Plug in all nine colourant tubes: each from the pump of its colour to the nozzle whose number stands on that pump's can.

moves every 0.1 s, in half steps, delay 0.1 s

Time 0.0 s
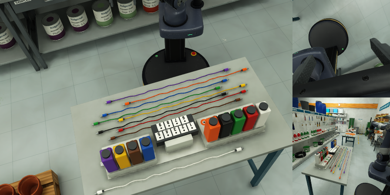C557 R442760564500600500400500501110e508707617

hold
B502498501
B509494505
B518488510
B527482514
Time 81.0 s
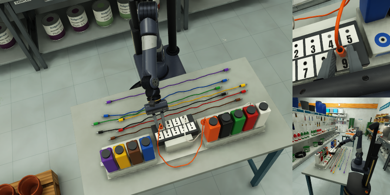C557 R484834418518569430404498473024e476743526

R497484514
R491474529503502499500
R486464547506506497500
R483460566516512491500
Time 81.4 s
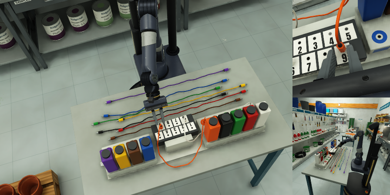C557 R483830423517570431403499474024e476742531

R483464577526520485500
R499478574533526481500
R519490570536530479500
R548504558538530480500
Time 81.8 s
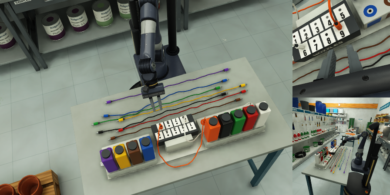C557 R482823439516581443401514491024e477741547

R572514548539530478500
R587520545540532476500
R593520543540532476500
R594520541540532476500
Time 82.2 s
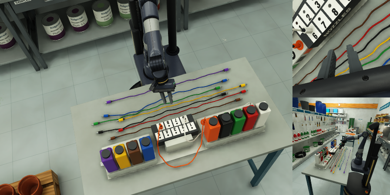C557 R500827451520592467408529525024e476741547

R598522542540532476500
R600520543540532476500
R598518542541532474500
R597518539541532474500
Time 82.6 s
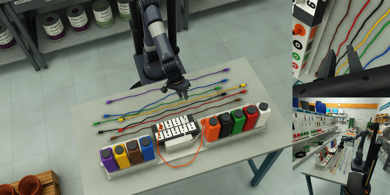C557 R520831460531594489423532555024e477741539

R601518541541532474500
R601516541539532473500
R601514541539532473500
R597518539541532474500
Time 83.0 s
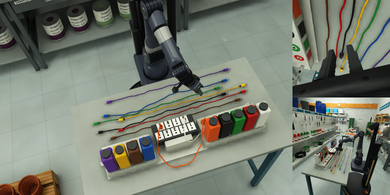C557 R542835469547588507444523580024e482742531

R590522535540532476500
R576532527537532477500
R558542522533528477500
R538540514526522482500
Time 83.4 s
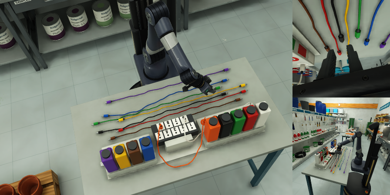C557 R558842476563576518466506594024e488744521

R519530506517514489500
R506516501507508495500
hold
hold
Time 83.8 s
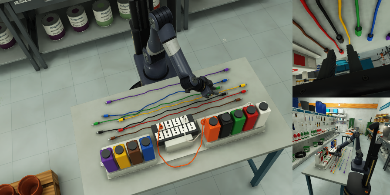C557 R561846476568571519473500596024e491746517

R512508504501498498500
R524518506
R536528508500498500500
R544534510500496500500
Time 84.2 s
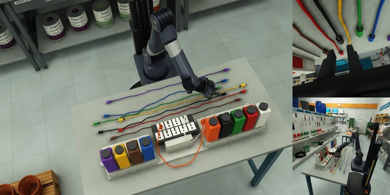C557 R566850477568571520472500596024e494747514

R538534509
R524530506
R513522505
R507514504
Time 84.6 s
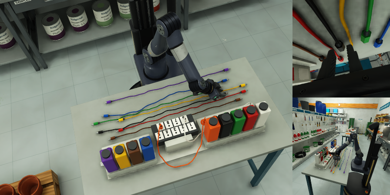C557 R572856479568571521471499596024e500750509

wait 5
R497500501
hold
hold
R497500501500500500476
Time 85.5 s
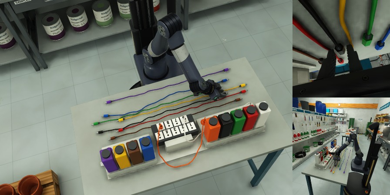C557 R573857479568570521471500596024e501751509

hold
hold
hold
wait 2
R496488500
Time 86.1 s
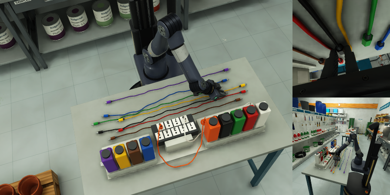C557 R573857479568570521471500596015e501751509

R494474499
R490456497495496502500
R486446492491492504500
R482444488481486510500
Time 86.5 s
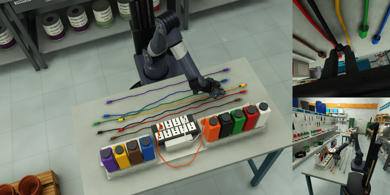C557 R571849478566572520468502595015e496748514

R481448485472478514500
R482454483465472518500
R480460482464470521500
R481462481461470522500
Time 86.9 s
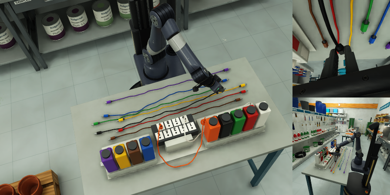C557 R567839475552584512449519584015e492745523

R481462481461468522500
R481460481461468522500
R480460478461468522500
R477464476461468522500
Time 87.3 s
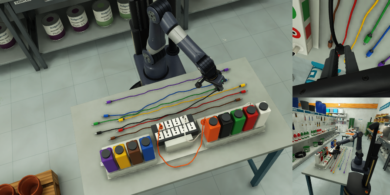C557 R563831470536593496427531561015e489743529

R477468472459468521500
R472476467459468521500
R470484463462470520500
R466488461461468522500
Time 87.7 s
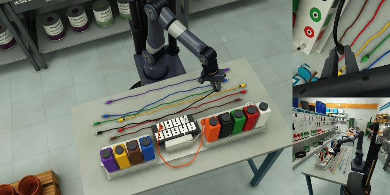C557 R557825463525594475411532532015e486742533

R467490460461468522500
R470494459461468522500
R473498458459470521500
R483502456459470521500
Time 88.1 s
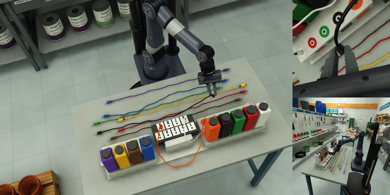C557 R551824455519588456403523505015e484742534

R494506456462470520500
R504516454464472519500
R510522451469476515500
R512528448478484511500
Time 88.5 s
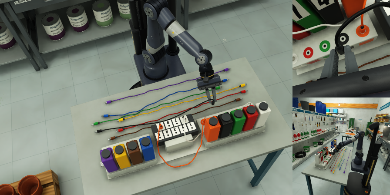C557 R552827444519574435403505477015e487742532

R511528449490490506500
R509522462496496503500
R505514473
R501506489498500499500
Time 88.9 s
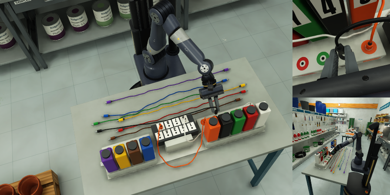C557 R554833435519571432404500473015e493744524

R499500497
hold
hold
R497510501
R497520501498500499500
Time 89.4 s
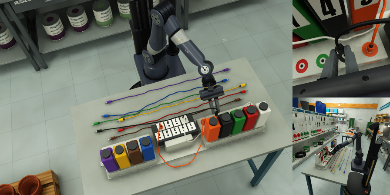C557 R554833434520571432404501473015e493745524

R497528501496502498500
R499530502
R499528502
R497526501
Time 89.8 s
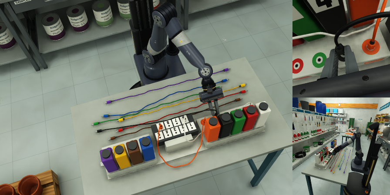C557 R554839434520569431404501473015e497746521

R497528501
R496536503
R498540504
R497548505
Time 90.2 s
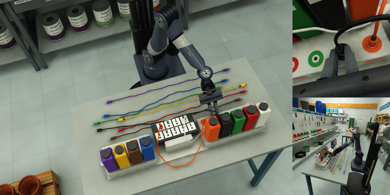C557 R554842434521567429404501473015e498746520

R495550504
hold
R496528503
R496516503
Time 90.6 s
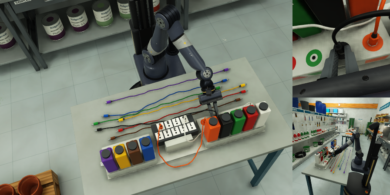C557 R554844434521566428404501473015e499747519

R497506501
R498496499
R500494500504500502500
hold
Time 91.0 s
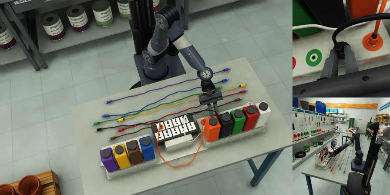C557 R554844434520569431404501473015e498747519

hold
R497498501
hold
R497498501500500500500
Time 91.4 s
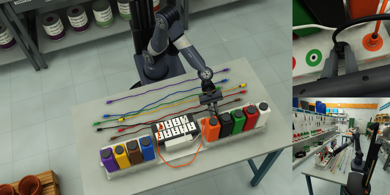C557 R554844434520569431404500473015e498747519

hold
R497498501500500500510
R497498501500500500506
hold
